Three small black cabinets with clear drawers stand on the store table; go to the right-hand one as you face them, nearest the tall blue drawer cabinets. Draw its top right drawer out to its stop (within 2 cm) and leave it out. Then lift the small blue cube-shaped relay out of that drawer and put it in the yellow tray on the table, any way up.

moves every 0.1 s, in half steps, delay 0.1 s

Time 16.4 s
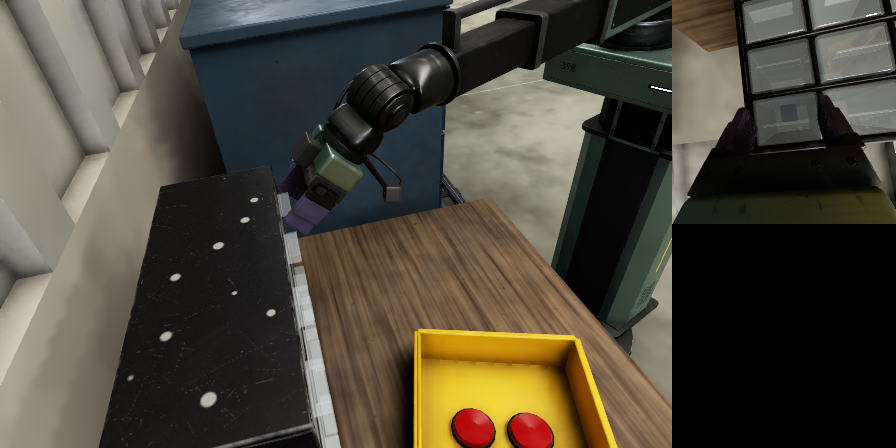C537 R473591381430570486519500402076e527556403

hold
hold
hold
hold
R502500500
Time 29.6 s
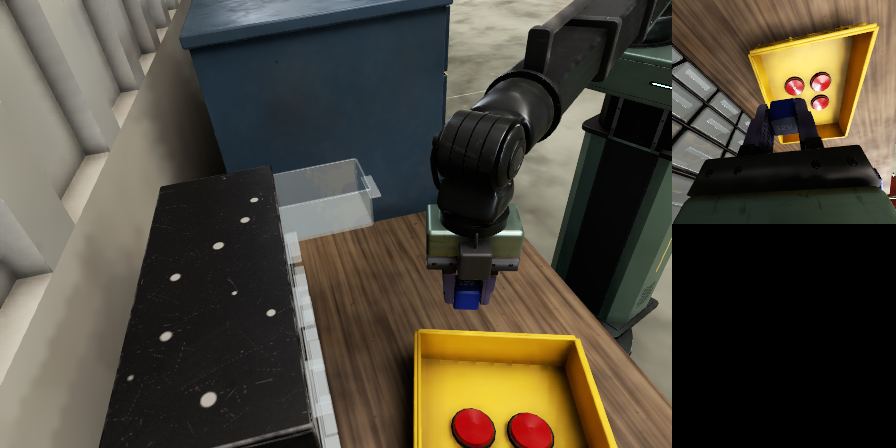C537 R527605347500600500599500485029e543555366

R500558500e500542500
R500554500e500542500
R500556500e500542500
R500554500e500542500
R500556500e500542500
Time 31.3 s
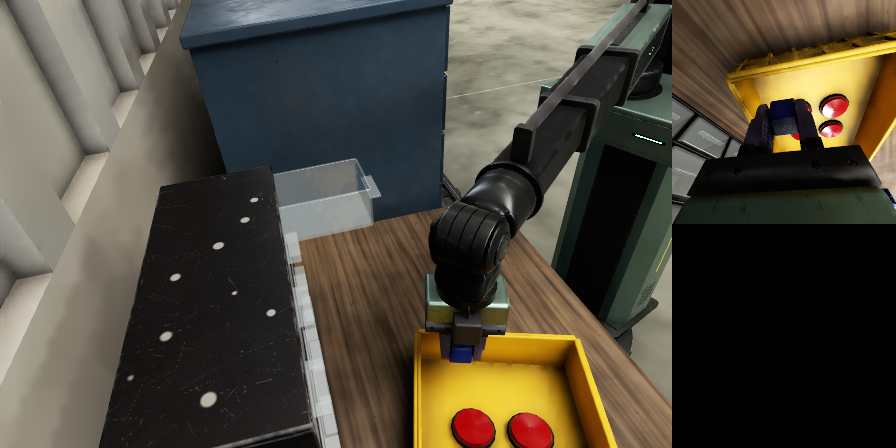C537 R527632347500600500599500485029e543585366

R500556500e500544500
R500556500e500544500
R500554500e500542500
R500550500e500542500
R500538500e500538500
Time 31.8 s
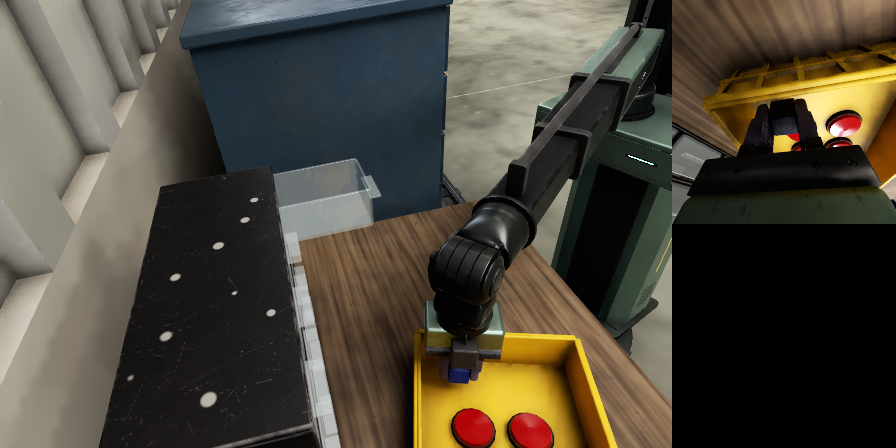C537 R527645347500600500599500485029e543598366

hold
hold
hold
hold
R500500500
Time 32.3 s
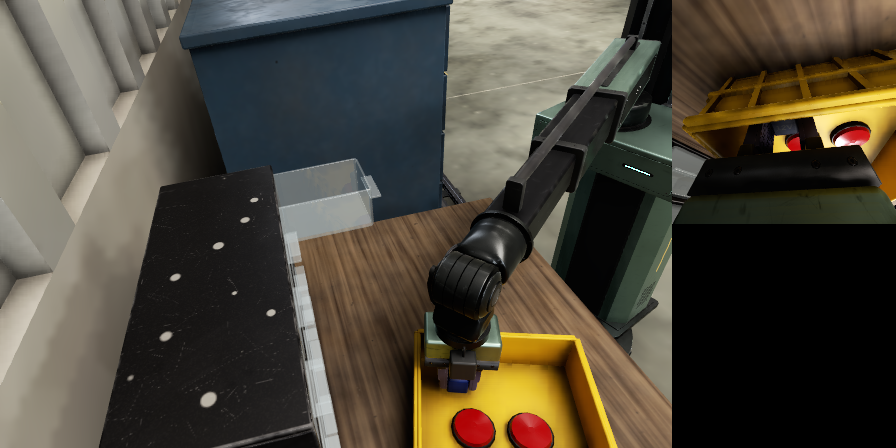C537 R527649347500600500599500485029e543600366

R500500500500500500512
hold
R500500500
hold
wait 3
R500490500e500490500
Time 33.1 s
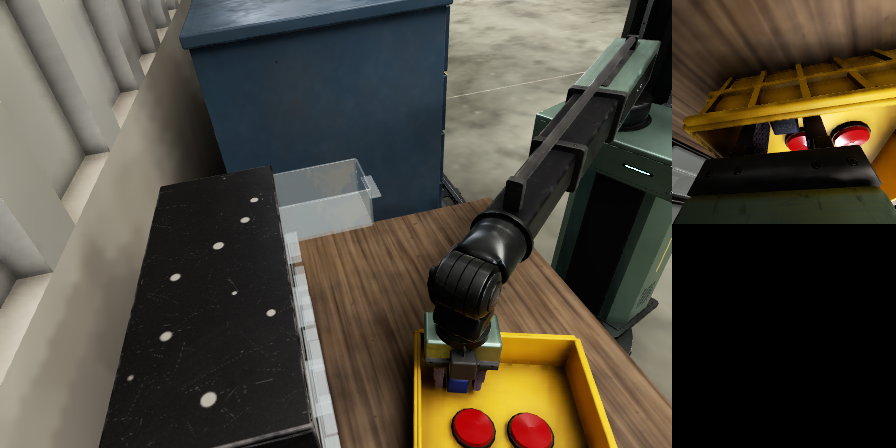C537 R527649347500600500599500485041e543600366

R500474500e500474500
R500458500e500462500
R500448500e500456500
R500442500e500456500
R500444500e500458500
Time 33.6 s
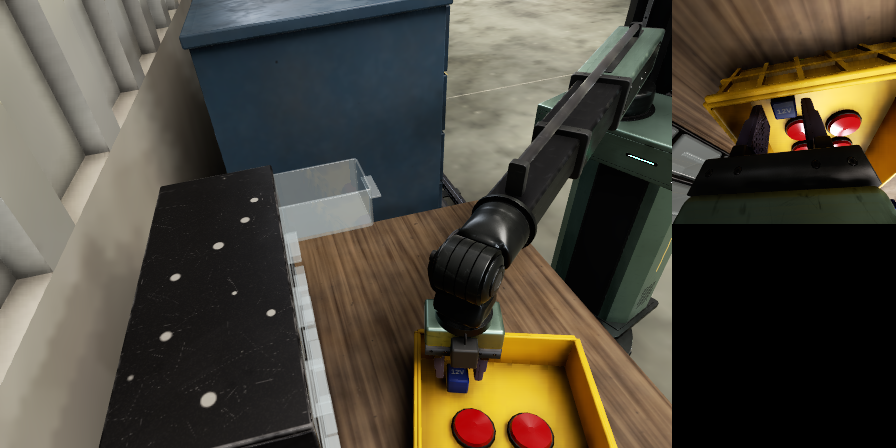C537 R527640347500600500599500485041e543590366

R500444500e500458500
R500444500e500458500
R500450500e500458500
R500462500e500462500
hold
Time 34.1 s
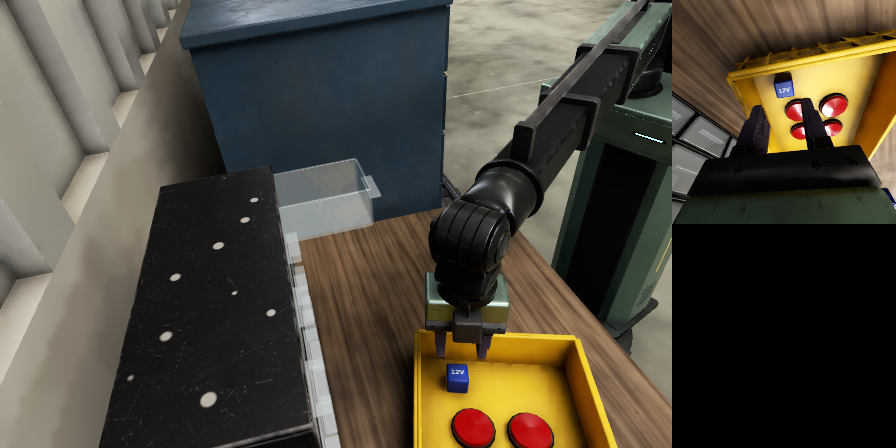C537 R527629347500600500599500485041e543580366

hold
hold
hold
hold
hold
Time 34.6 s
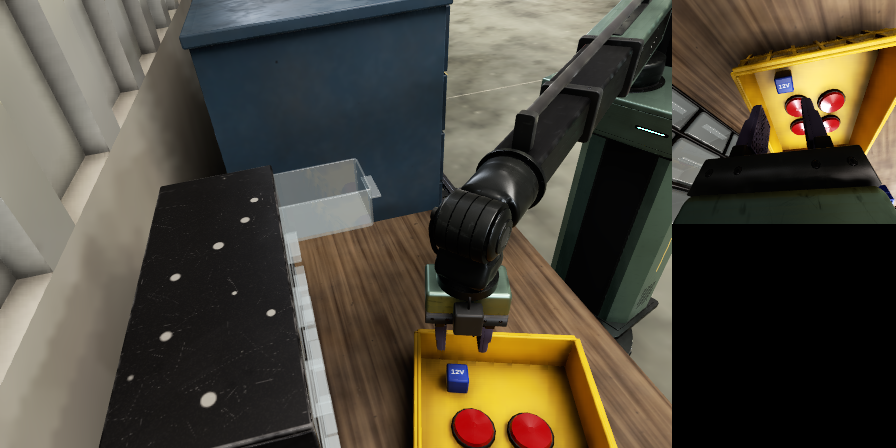C537 R527626347500600500599500485041e543578366

hold
hold
hold
hold
hold
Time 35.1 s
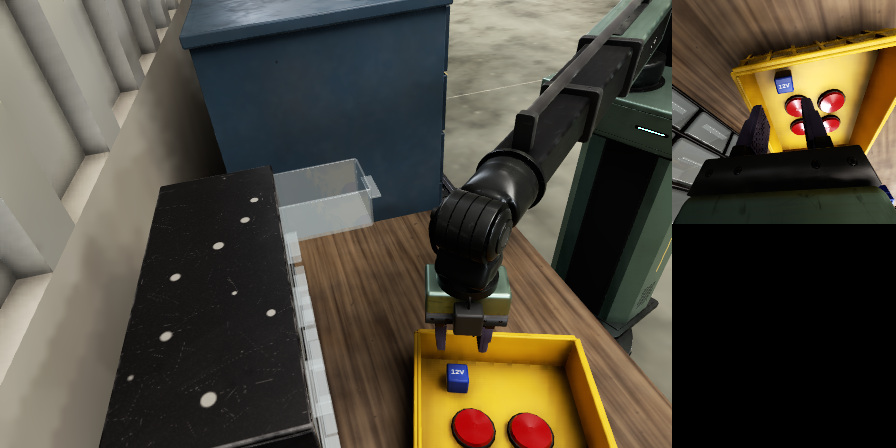C537 R527626347500600500599500485041e543578366

done
